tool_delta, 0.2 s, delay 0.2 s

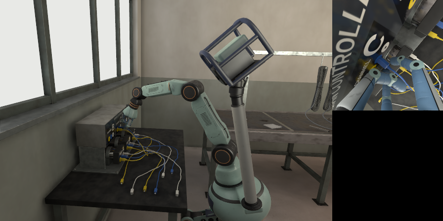R -262 432 1260, -42 91 2, 90 42 -5, 26, tips 0 28 103, 17 5 143, -16 5 142. Base. Camera 599, 1 24 97, 100 -3 0

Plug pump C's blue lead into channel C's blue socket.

R499500500500500500503t500500499i500504503m498504504
